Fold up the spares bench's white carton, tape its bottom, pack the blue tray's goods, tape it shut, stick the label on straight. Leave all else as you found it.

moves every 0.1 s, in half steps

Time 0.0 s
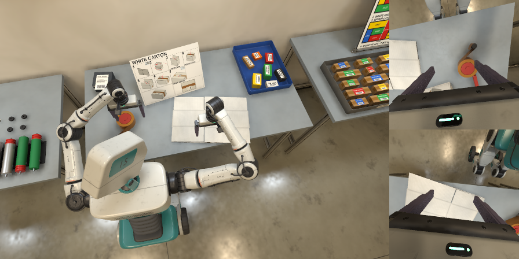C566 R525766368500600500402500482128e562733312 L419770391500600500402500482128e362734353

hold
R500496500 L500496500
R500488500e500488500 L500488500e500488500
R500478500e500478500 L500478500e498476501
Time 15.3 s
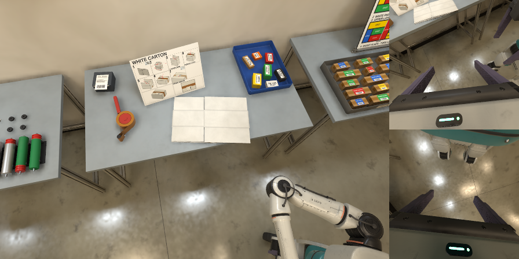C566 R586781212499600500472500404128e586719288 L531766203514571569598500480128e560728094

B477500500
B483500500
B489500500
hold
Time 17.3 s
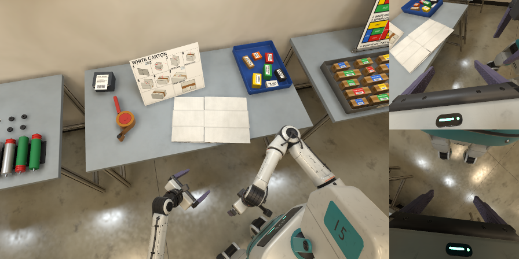C566 R559781285500600501421500439128e604719342 L509766311552571547567500426128e473728197

B563495419
B562495421
B560496423
B558496426
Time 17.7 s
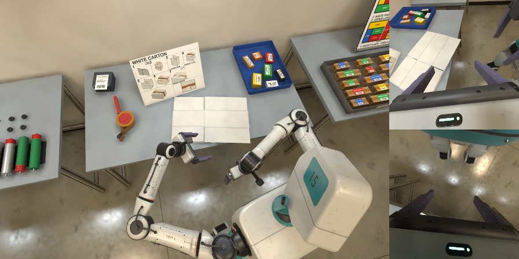C566 R560781318500600501408500460128e617719362 L518766354562571533547500412128e455728254

B555496429
B551497434
B547498439
B543498445
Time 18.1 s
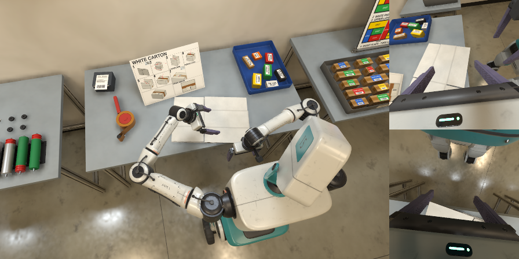C566 R567781343500600501402500479128e632719376 L532766388568571520529500404128e451728304

B538498451
B533499458
B527499466
B521499473
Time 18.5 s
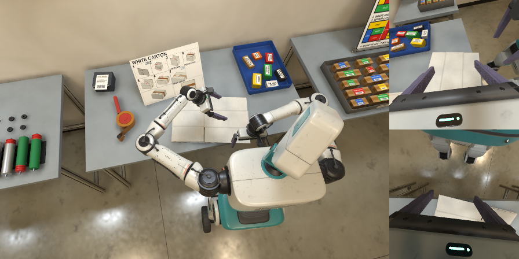C566 R573781358500600501400500491128e643719383 L545766406570571512517500401128e454728336

B515500481
L498500499 B508500489
R498500499 L495500497
hold
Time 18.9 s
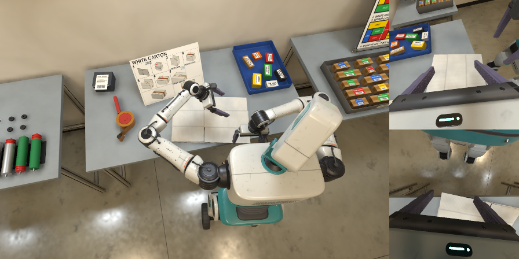C566 R575781361500600501400500494128e646719385 L547766410570571510514500401128e455728344

hold
hold
hold
hold
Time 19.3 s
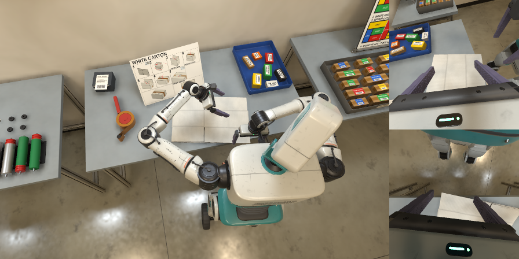C566 R575781361500600501400500494128e646719385 L547766410570571510514500401128e455728344

L499502504504502501500
L499504513513504503500
L499504519520508505500
L498504523527510507500
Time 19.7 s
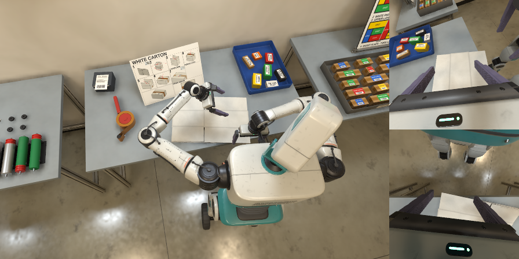C566 R575781361500600501400500494128e646719385 L547766412569571514511509401128e455728344

L498506530534514510500
L497506536540516512500
L497502542547520512500
L497500544552524517500
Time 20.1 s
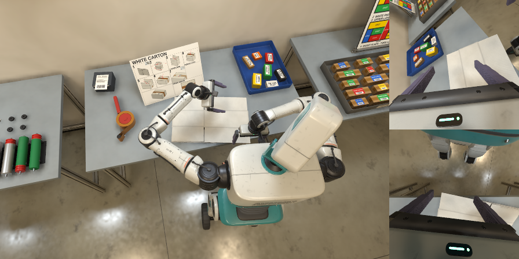C566 R575781361500600501400500494128e646719385 L546767422565570529493544410128e455729344

L496496549560526521500
L499488550564528524500
L499482552569530527500
L503474551575532532500
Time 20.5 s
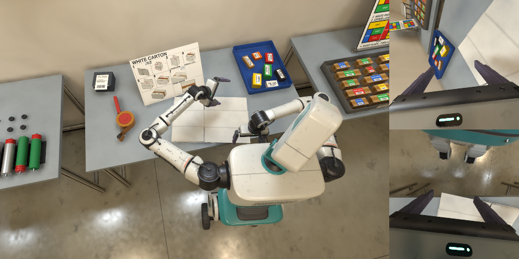C566 R575781361500600501400500494128e646719385 L546765431561564547468574441128e455731344

L507466548578534537500
L509456543583536540500e501518496
L514450536587536545500e501518496
L518442528590536549500e501516496
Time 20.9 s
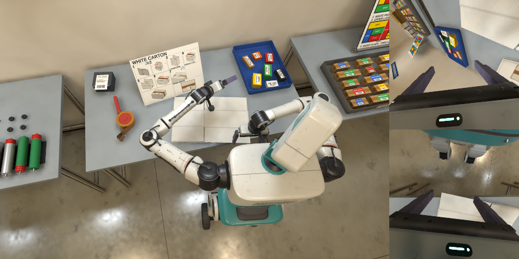C566 R575781361500600501400500494128e646719385 L549754442560543568432572514128e456734343

L524434519593536554500e501516496
L525430510596532557500e501516496
L527430501599530561500e498512494
L521430494604526565500
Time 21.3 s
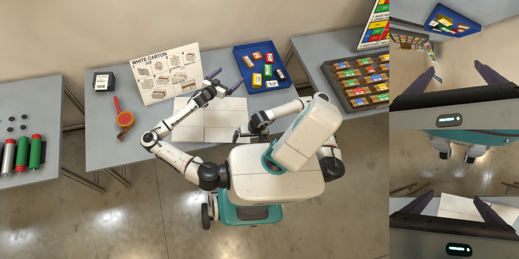C566 R575781361500600501400500494128e646719385 L555739443564516575424505565128e456737343

L514440490604522572500
L507454486598516573500
L500468485591512571500
L498488484585512570500
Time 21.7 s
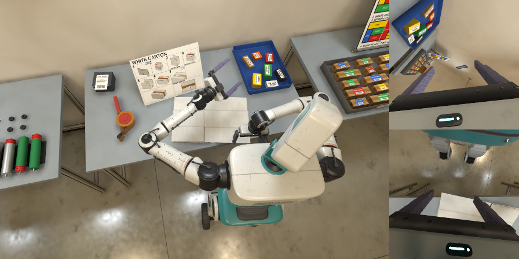C566 R575781361500600501400500494128e646719385 L556730440570499571453424545128e454736341

L495500483581512572500
L498512476577514571500
L499524473572516570500
L499534473567516567500
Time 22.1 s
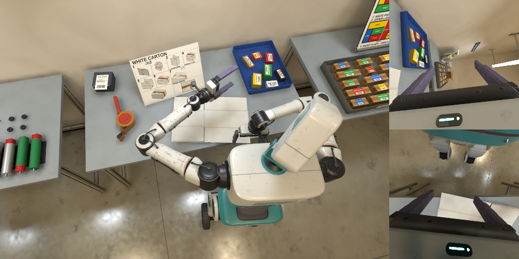C566 R575781361500600501400500494128e646719385 L556733435577499563500400499128e452732338

L495546474561516565500
L493552473556518564500e490488486
L488554476549518559500e493494488
L484556479544518555500e493490489
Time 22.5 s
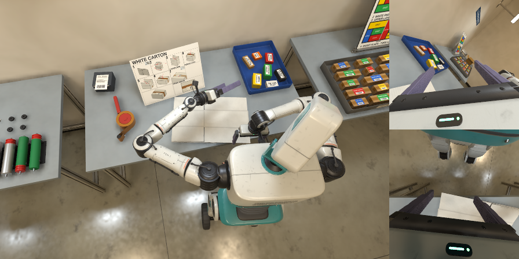C566 R575781361500600501400500494128e646719385 L553745429583514554545425451128e450730335

L481556482538518550500
L479552485533516545500
L480550487529514540500
L480542489524514535500
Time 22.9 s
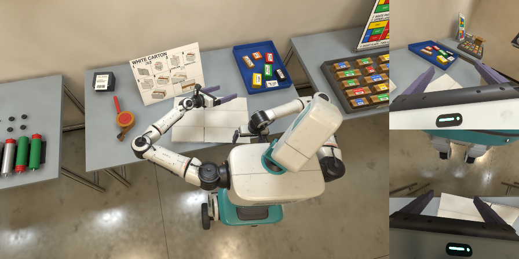C566 R575781361500600501400500494128e646719385 L549757426582529549557458429128e449728333

L481536491518512528500
L484528494514508521500
L489520497508506514500
L493510498505504509500
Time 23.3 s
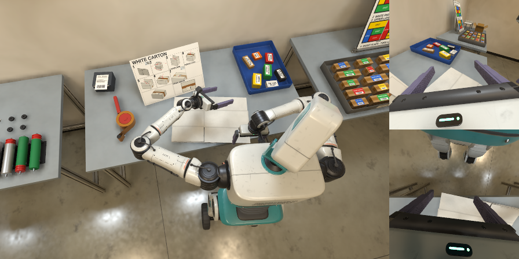C566 R575781361500600501400500494128e646719385 L546762424580536548558474422128e448727332

hold
hold
hold
R494528508500518494460 L493522496501510510460
R486554516503538489460 L485544490503518520460
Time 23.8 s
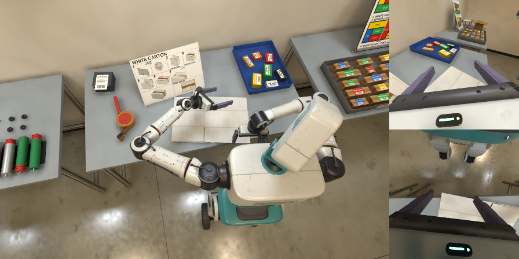C566 R574783362502600501400502499128e644720385 L545764424580539545556477420128e448727332

R467554515508558490460 L478558487504522524460
R450544507512574493500 L475564484503524526460
R437536504516580500460 L473568482503526526481
R431532504522580505460 L471572483505528526500
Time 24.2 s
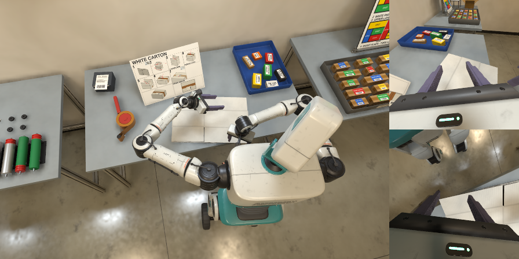C566 R564794364510599506414506550088e629724385 L540778420579553532543489411075e450729335

R431528506525578510460 L473572484504528524500
R435522505529574515460 L475570484502528522500
R444518507530572521460 L480564487502528522500
R457516509531570525469 L487558489501526520500
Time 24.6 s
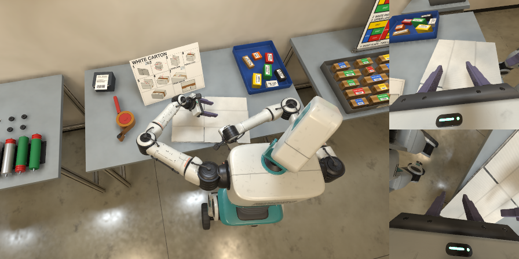C566 R550799365508597521456484588047e613726381 L534793417574565516524498403075e453732340

R474512511531566531500e478522489 L492550494502520514500
R487512514531558531500 L495544497500514508500
R497522519523536523500 L498538499
R504532522513514511500 L500532500
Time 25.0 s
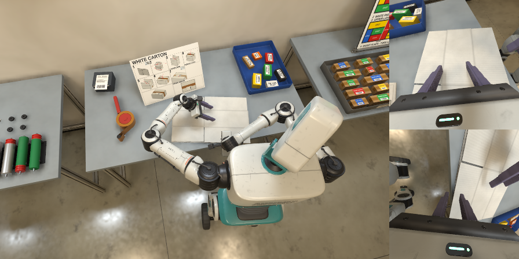C566 R546803369501592540499460592034e610730379 L533803416571570508512499401075e457735344

R506524515 L500520500501500502500
L500508500
L500500500
hold
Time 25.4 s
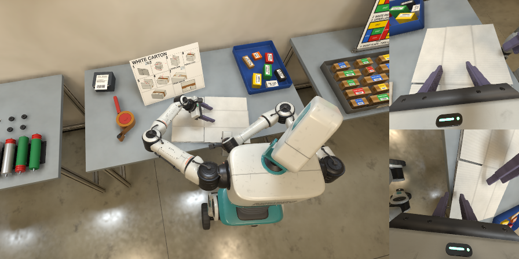C566 R547806371501591542501458591034e611732379 L533806416570571508512500401075e457736344

L498502501
L490516501
L484526500
L487522499
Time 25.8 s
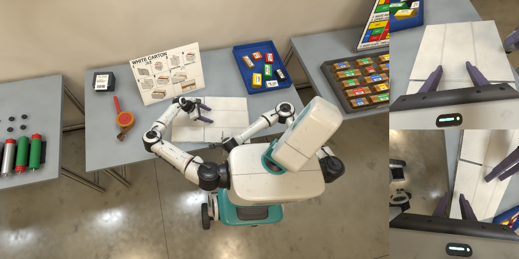C566 R547806371501591542501458591034e611732379 L531809416570571509512500401075e457738344

L496512501
L498512501500498500500
L498516501
hold
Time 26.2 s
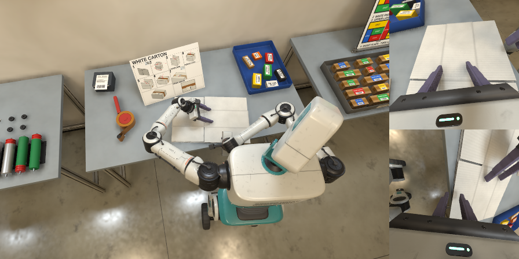C566 R547806370501591542501458591034e611732379 L531809416571570509513500401075e457739344

hold
hold
R501522518 L497518497
R503540534 L497522497
R503530534
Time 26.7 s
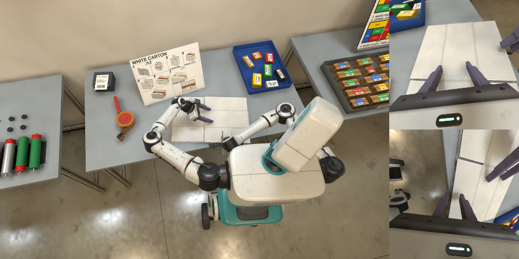C566 R548810374501591542501458591034e612733379 L531809417571569510513500401075e457739344

R499508527501500502500 L497524495
R500500516
R499498511
R499492511
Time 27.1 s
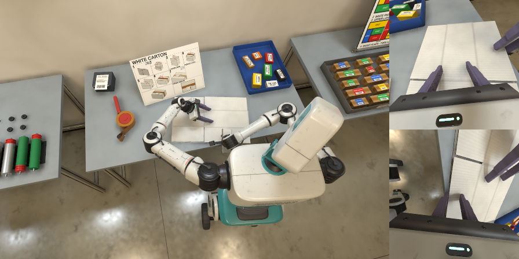C566 R548811377500591541501459591035e614733380 L531809417572569510513500401075e457739344

R499482513
R500476515
R500472516 L497526495
R498468517
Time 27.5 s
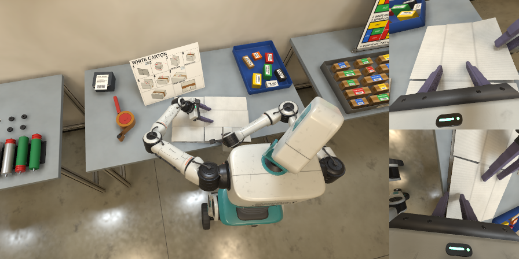C566 R548807378500591541501459591036e615731381 L531809417572569510513500401075e457739344

R497464521
R498458525
R498458530
R499460533
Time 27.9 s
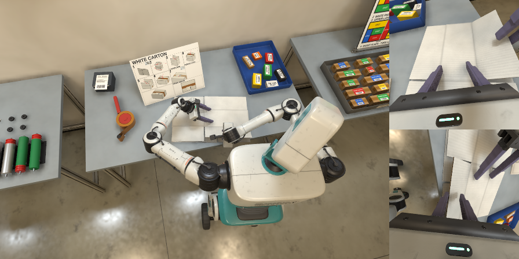C566 R548799381500591541501459591036e616726382 L531809417572569510513500401075e457739344

R497462536 L497526495
R498468540
R499474542
R499482544503496510500 L497528495
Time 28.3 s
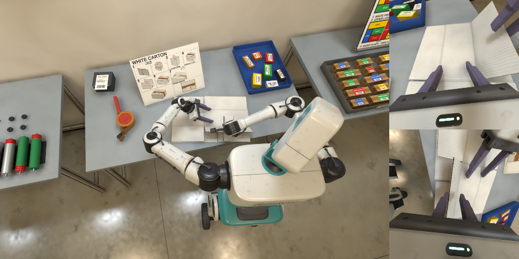C566 R548792387500591541501459591035e619723383 L531809417572569510513500401075e457739344

R499488544504492522500
R500500539503488528500
R500512531502486531500
R501520518502486532500
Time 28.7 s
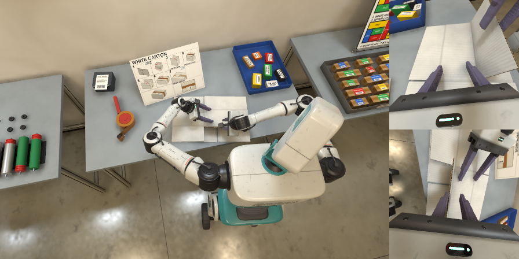C566 R548792393479589541501458591035e634725385 L531809417572569510513500401075e457739344

R500524508503486534500
R501526502501484535500
R501522496500486531500
R501512498501492518500
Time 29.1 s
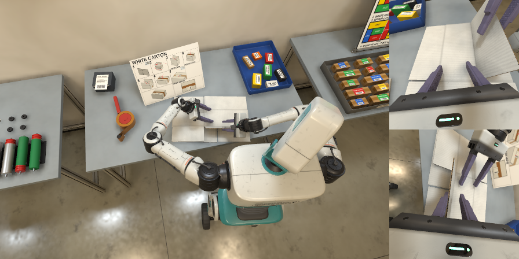C566 R548797393453580538501458591035e652734383 L531809417572569510513500401075e457739344

hold
R499502504
hold
R500502506500500500465
hold
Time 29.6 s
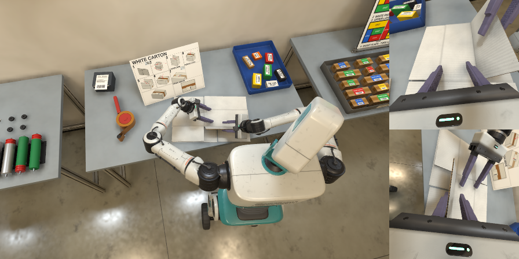C566 R548797392451579537501458591035e654735382 L531809417572569510513500401075e457739344

hold
R500500506
hold
hold
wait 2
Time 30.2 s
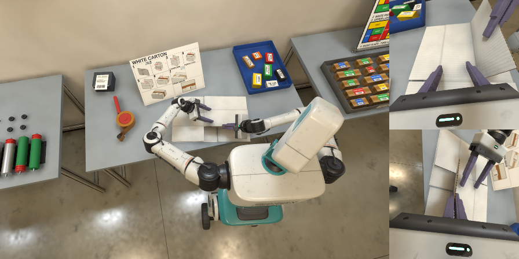C566 R548797392450579537501458591003e654735382 L531809417572569510513500401075e457739344

L497498495490494509461
L495466497476486512500
L501440502461470510500
R500498500 L503430503449456511500
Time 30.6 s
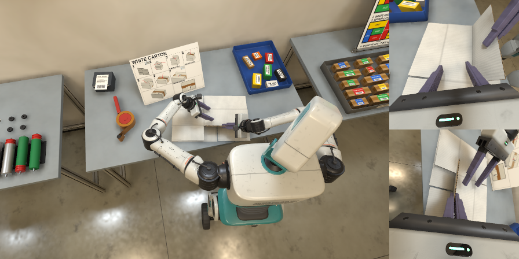C566 R548797393450578537500457590003e655735382 L530802416566575506526484405061e457733346

R502484499 L502424501443448513500
R502468499 L502416501444444515500
R504448501 L504410501448444516500
R506434500 L506404500451442517500e521432525
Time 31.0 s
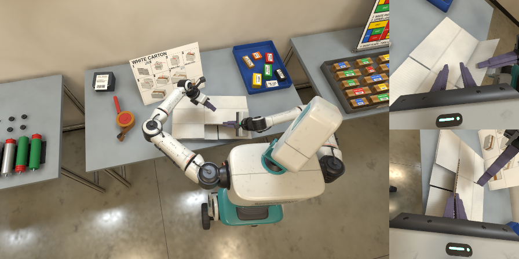C566 R548790393451578538501457590003e655731383 L531784417557582499563456436036e459720351

R509426502498500501500 L506398500451440517500e524424520
R513426501496500501500 L508394498453438519500
R516426506494500500500 L507394496458436522500
R519424509490500501500e527448493 L509392494460436521500
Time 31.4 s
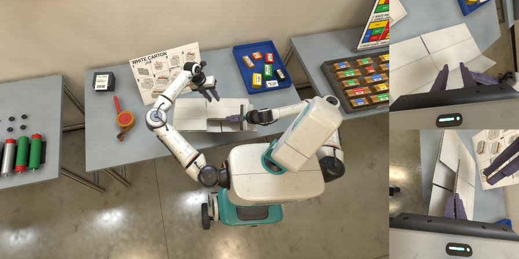C566 R551774394451580536501460592003e658721383 L533761416546589494588454490036e465704355

R522422513485500500500 L508390492463434522500
R524422514482500501500 L508392490465432524500
R527424518477500500500 L509394485469430523500
R528426519475502500500 L507396481471430524500
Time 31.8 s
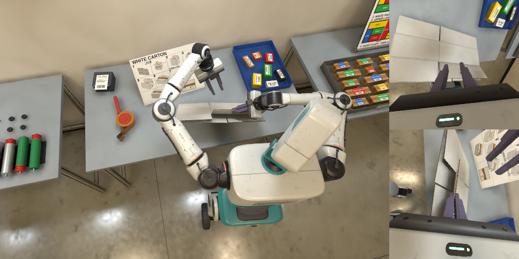C566 R557756397451584523501474596003e664711381 L534736414534593490585474546036e475688356

R527432522471504501500 L505402480473432524500
R527440524469506502500 L504410476477434523500e551434490
R528446528468510502500 L504422476483448521500
R530454527468514502500 L503438479488466518500
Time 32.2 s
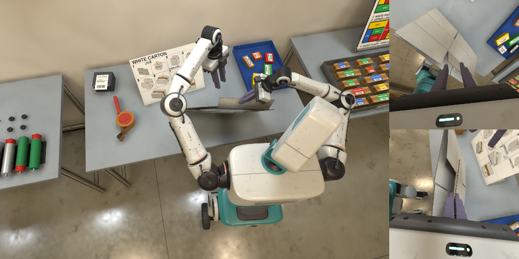C566 R563742402451587504506498600003e665708380 L535716409523597488555497583036e486674354

R532468529468518504500 L503468487494484510500
R532484529468522504500 L501492496
R532498529469524506500
R534504528470524506500 L503504503499500498500
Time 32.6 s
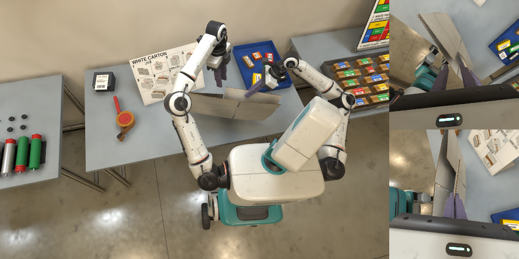C566 R570738408448585490520524595003e666709380 L536712407520597487549502587036e489672354

R536504526473524507500 L519520518500496500500
R535504522475524509500 L540540533502492501500
R532510518480522510500 L556552545
R529514517482520509500 L563556549502498499500
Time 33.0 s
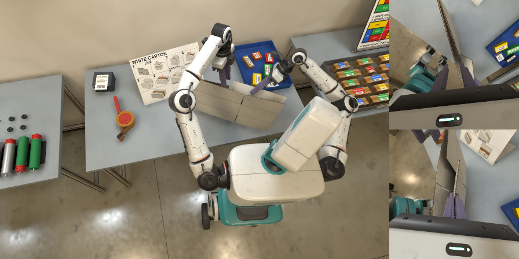C566 R578740413440579484534543584003e671713378 L543719413520597488546501589036e494674359

R524516512485518506500 L566554536500502500500
R519518509489514505500 L563546518499504498500
R513518503495510503500 L548532500499504498500
R508516500499506502500 L528518488500504500500
